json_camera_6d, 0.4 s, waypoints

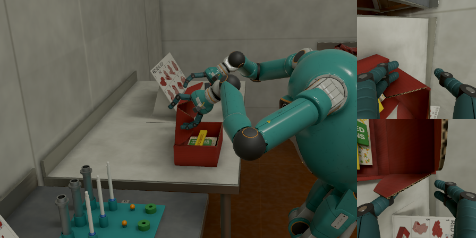R 60 -115 1821, -80 58 14, -60 -78 -20, 68, tips 0 -43 145, 12 42 147, -12 42 146. L 1 -12 1541, -73 43 52, -57 -82 -12, 67, tips 0 43 145, 12 -41 147, -12 -42 147. Base. Camera 1548, -5 -93 -35
{"right": {"position": [0.060, -0.115, 1.821], "rotation": [0.007, 0.241, -0.970, -0.599, -0.776, -0.197], "gripper": 0.068, "thumb": [0.000, -0.043, 0.145], "index": [0.012, 0.042, 0.147], "middle": [-0.012, 0.042, 0.146]}, "left": {"position": [0.001, -0.012, 1.541], "rotation": [-0.374, 0.380, -0.846, -0.566, -0.816, -0.117], "gripper": 0.067, "thumb": [0.000, 0.043, 0.145], "index": [0.012, -0.041, 0.147], "middle": [-0.012, -0.042, 0.147]}, "base": [0.000, 0.000, 0.000]}

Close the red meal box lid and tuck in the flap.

{"right": {"position": [0.060, -0.110, 1.807], "rotation": [-0.065, 0.221, -0.973, -0.603, -0.786, -0.139], "gripper": 0.068, "thumb": [0.000, -0.043, 0.146], "index": [0.012, 0.042, 0.147], "middle": [-0.012, 0.042, 0.147]}, "left": {"position": [0.006, -0.018, 1.554], "rotation": [-0.339, 0.362, -0.868, -0.574, -0.811, -0.114], "gripper": 0.068, "thumb": [0.000, 0.043, 0.145], "index": [0.012, -0.042, 0.147], "middle": [-0.012, -0.042, 0.147]}, "base": [0.000, 0.000, 0.000]}
